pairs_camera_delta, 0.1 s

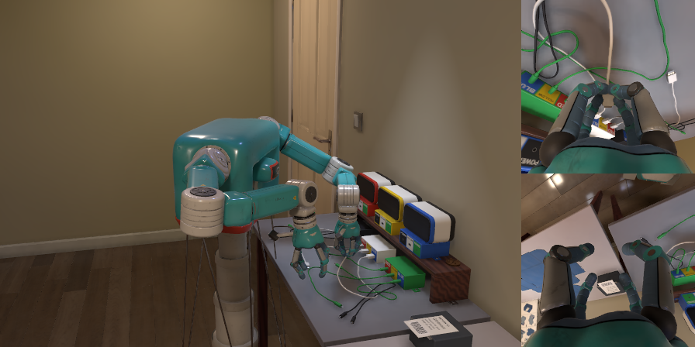R 137 254 1313, 17 95 24, 82 -27 51, 55, tips 0 -34 123, 34 0 123, 0 34 123, -34 0 123. L 290 269 1679, 4 93 35, -95 14 -27, 12, tips 0 7 120, 6 0 121, 0 -18 123, -19 0 123. Base. Camera 816, -1 -96 -27

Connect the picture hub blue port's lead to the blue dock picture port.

R: position x=+0 y=+0 z=+0 thumb thumb_x=+0 thumb_y=-1 thumb_z=+0 index index_x=+0 index_y=+0 index_z=+0 middle middle_x=+0 middle_y=+0 middle_z=+0 ring ring_x=+0 ring_y=+0 ring_z=+0 | L: position x=+38 y=-13 z=-13 rotation rx=-0.4 ry=+14.9 rz=+4.1 grip=-12 thumb thumb_x=+0 thumb_y=-15 thumb_z=-9 index index_x=-23 index_y=+0 index_z=-19 middle middle_x=+0 middle_y=+29 middle_z=-18 ring ring_x=+28 ring_y=+0 ring_z=-18 | base forward=+0 left=+0 turn_left=+0.0
